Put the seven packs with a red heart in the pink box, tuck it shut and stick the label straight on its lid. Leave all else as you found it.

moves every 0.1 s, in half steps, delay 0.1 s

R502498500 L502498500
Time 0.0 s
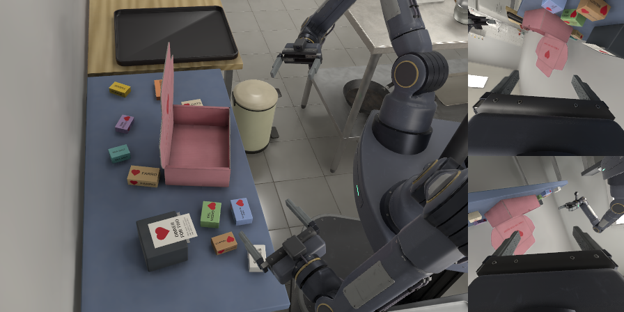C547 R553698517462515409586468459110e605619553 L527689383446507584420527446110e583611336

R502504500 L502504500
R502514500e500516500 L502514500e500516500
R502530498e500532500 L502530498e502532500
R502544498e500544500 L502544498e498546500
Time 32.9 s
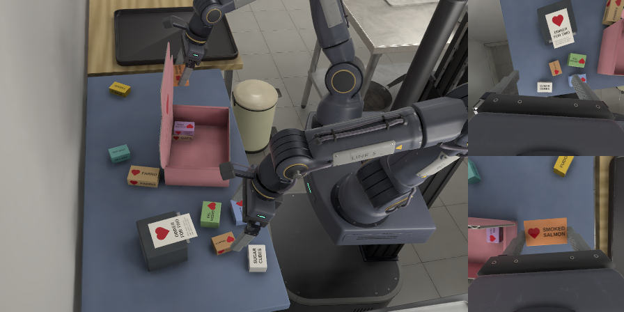C547 R470705517466594494482500598084e558627553 L511691380466594500501500600110e606615389

R550496409500510500500
R550496409500510500500
R550496409500510500500
R549498411500510500500
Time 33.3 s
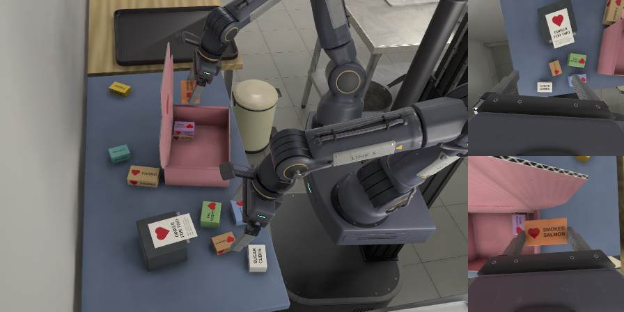C547 R480705498465594497490500599084e558623546 L511691380466594500501500600110e606615389

R549506413498510500500e479500466
R540534428498508500500e469508468
R528566452
R516584476500502500500
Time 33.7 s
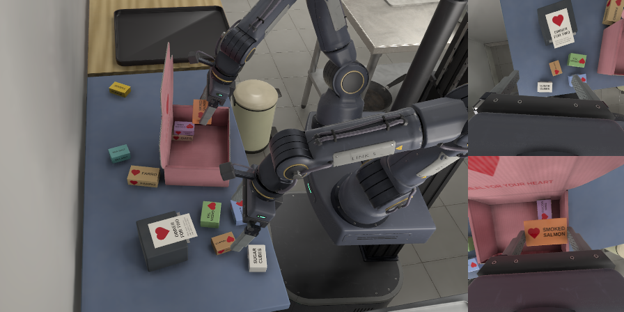C547 R490710479465594499497500600084e552624536 L511691380466594500501500600110e606615389

R507586493
R504572501
R502546500500500500507
R502522500
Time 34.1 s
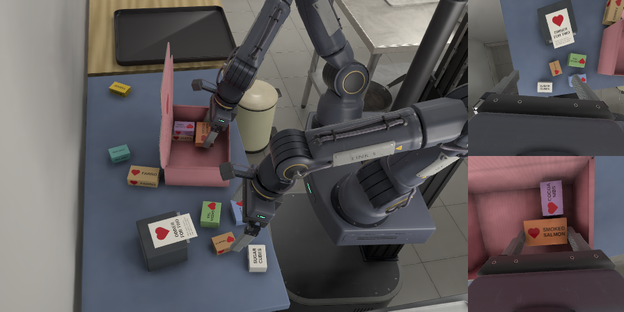C547 R492726477465594500498500600084e546627533 L511691380466594500501500600110e606615389

hold
hold
hold
hold
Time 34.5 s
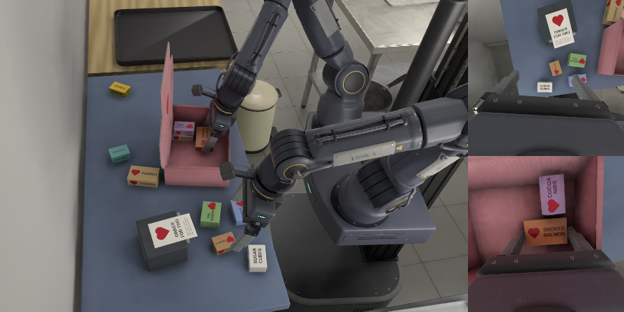C547 R492728477465594500498499600091e544627532 L511691380466594500501500600110e606615389

hold
hold
R502480500 L503504509500494500460
R502456500 L505510517500486500460
R502428502 L509516530500476498460
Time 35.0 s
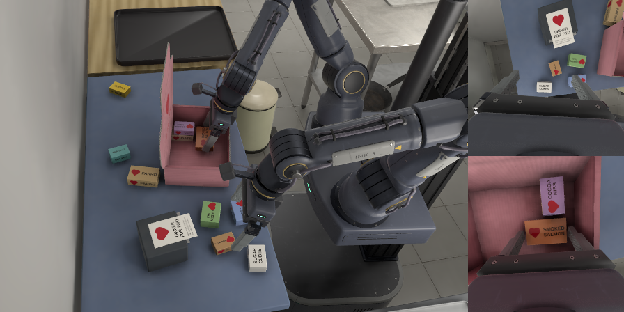C547 R492724477465594500498499600091e546626533 L512692381466594499496500600110e607615389

R501410504 L512522538501468496500
R503408521e547480534 L511532540501466496500
R505418541500498500500 L508540540500466498460
R507440570500494500500 L501558533500470498469
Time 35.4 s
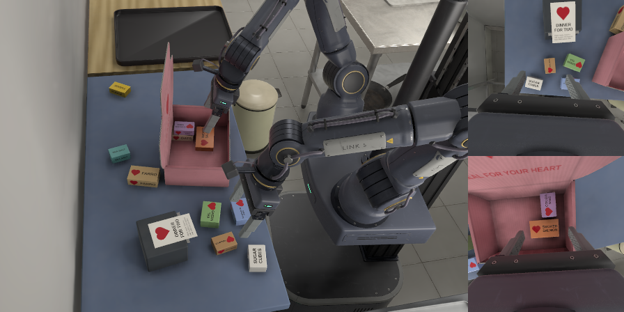C547 R492708480465594500497500600091e554623537 L513698389469595492475500597076e605615389

R509462589500494500500 L494570521500476498500
R512474599500494500500 L490564511500484498500
R512478599500494500500 L491544503
R512478597500494500500 L496522499
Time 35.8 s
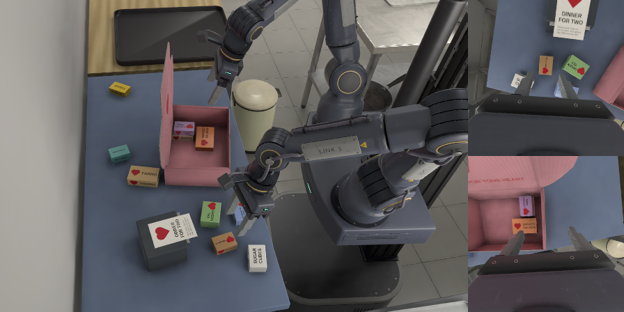C547 R494699501465594497492500600091e574618547 L511712392472595487460501592052e594617385

R512478597500494500500
R511476601500492498500
R512478599500492498500
R512478597502494500500
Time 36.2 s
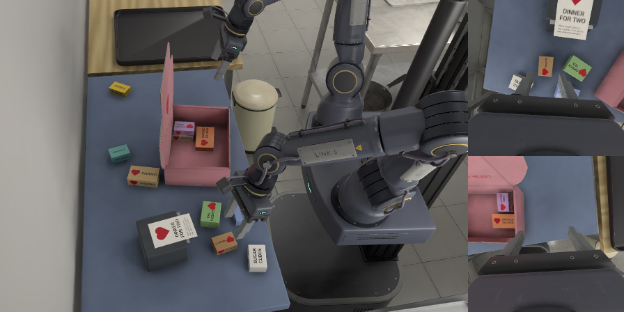C547 R496695520466594495488500599091e585616547 L511713392472595487461501592052e593617384

R511478591502494500500
R508482572
R506488550500496500500
R506494527
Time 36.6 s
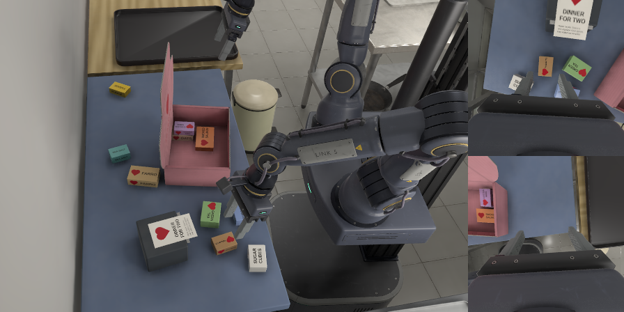C547 R498691538466594494484500599091e594615545 L511713392472595487461501592052e593617384

hold
hold
hold
hold
L498514498
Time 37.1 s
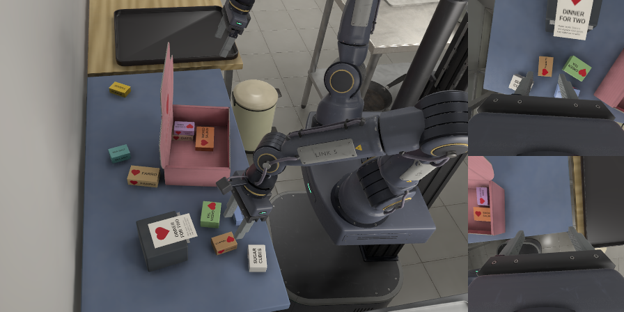C547 R499691539466594494483500599091e594615545 L511713392472595487461501592052e593617384

L493534495
L487556492502500500500
L483568491
L485560491
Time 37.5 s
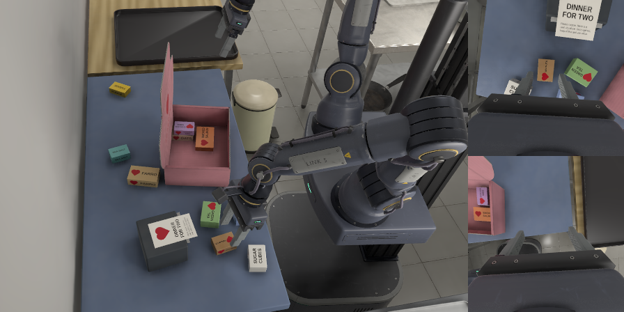C547 R499691539466594494483500599091e594615545 L509722391472595488461500592052e588618383

L489540494
L494518497
hold
hold
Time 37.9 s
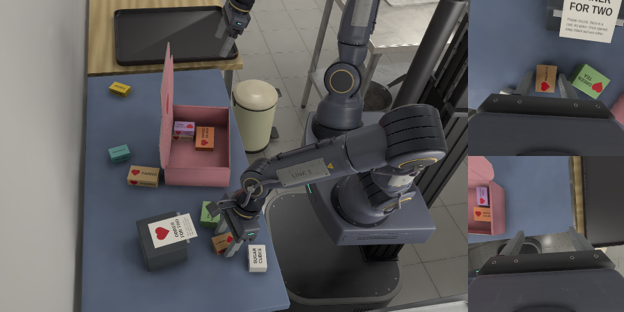C547 R499691539466594494483500599091e594615545 L507730390472595488461500592052e579621380

L502498500500500502497
hold
hold
hold
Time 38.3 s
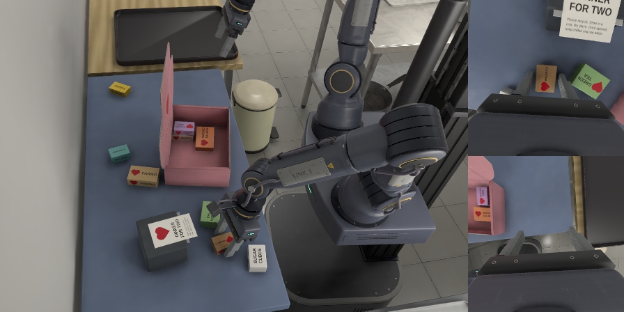C547 R499691539466594494483500599091e594615545 L507729390471595488461500592049e580621380

L502500500500500500497
hold
L502498500500500500497
hold
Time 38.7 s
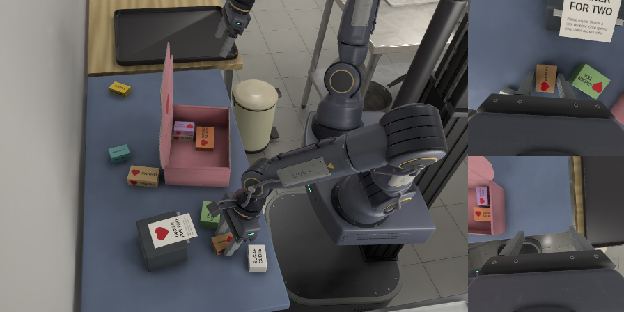C547 R499691539466594494483500599091e594615545 L507730390471595488461500592043e579621380

L502498500500500500497
hold
L500500500500500500497
hold
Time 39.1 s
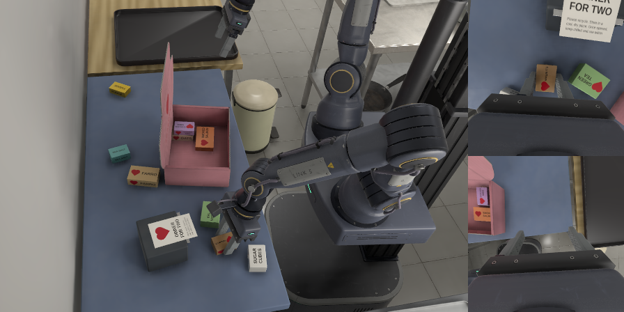C547 R499691539466594494483500599091e594615545 L507729390472595488461500592038e580621380

L502500500500500500497
hold
L502496500
L504484503
L505466509
L509444520
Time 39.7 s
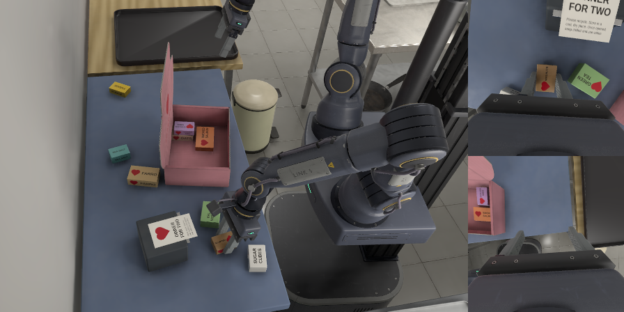C547 R499691539466594494483500599091e594615545 L507727390472595488461500592037e582620381

L512428526
L515422531
L514426535
L513444529
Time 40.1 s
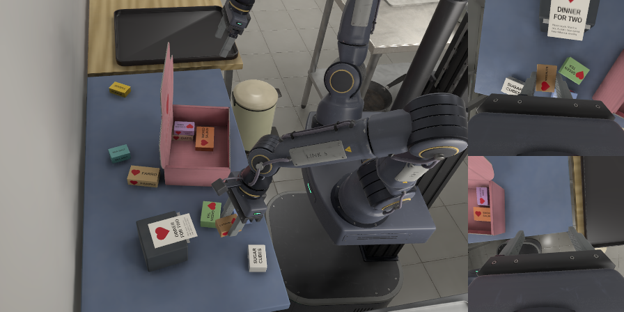C547 R499691539466594494483500599091e594615545 L510712396471595488461500592037e592617385

L509462520
L505480509
hold
hold
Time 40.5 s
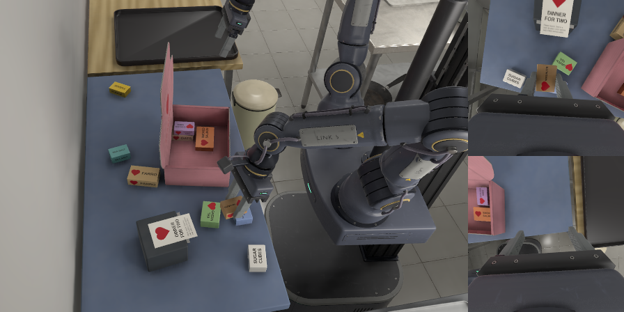C547 R499691539466594494483500599091e594615545 L511706400472595488461500592037e595616386

hold
hold
L492498521500504500500
L481498543500508500500
L466498569500512500500
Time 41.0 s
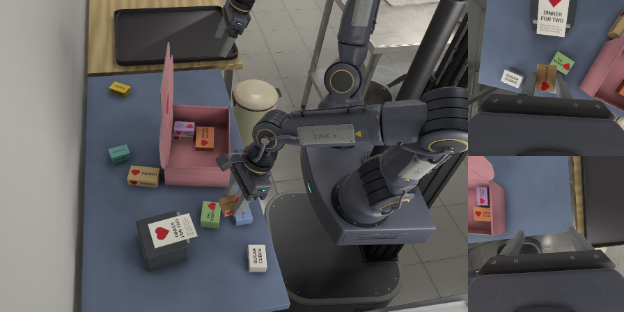C547 R499691539466594494483500599091e594615545 L509706405471595489463500593037e592617385

L455496586500514500500
L451496597500516500500
L451496599500518500500e415520510
L451498597500518502500e416524516
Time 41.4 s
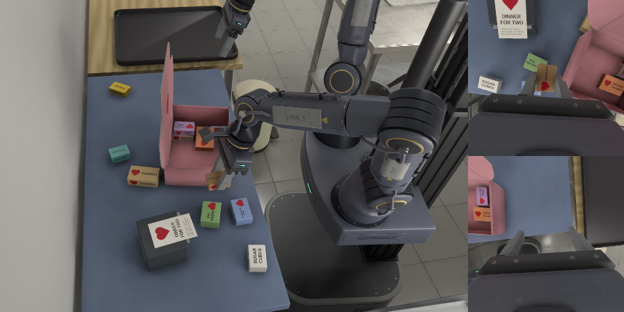C547 R499691539466594494483500599091e594615545 L499705424471595492474500597037e575620387

L449498601500518502500
L451496601500518500500
L451496599502516500500
L451498599502516502500
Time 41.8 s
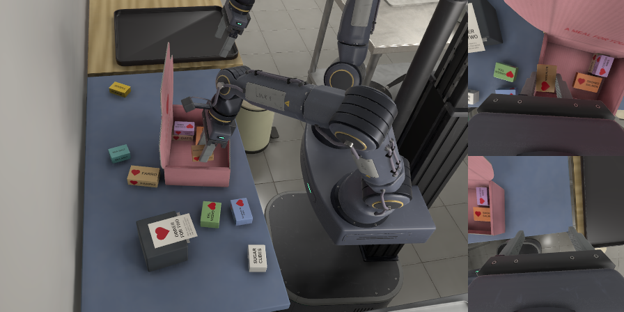C547 R499691539466594494483500599091e594615545 L488705446470595496487500599037e558625395

L452504593500516502500
L454530582500516500500
L458560560502512500500
L471582530e449544526
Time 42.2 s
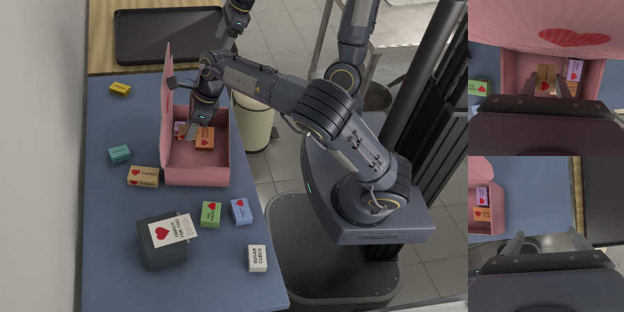C547 R499691539466594494483500599091e594615545 L478712463470595499498500600037e544633407

L485590508e460538511
L494576499
L500552498500500502507
L503526496
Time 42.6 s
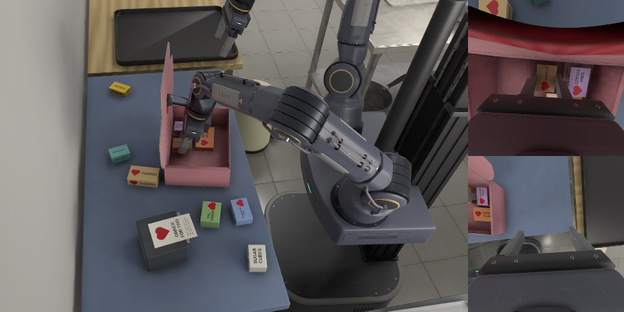C547 R499691539466594494483500599091e594614545 L475726465470595500498500600037e538639409

hold
L500498498
hold
hold
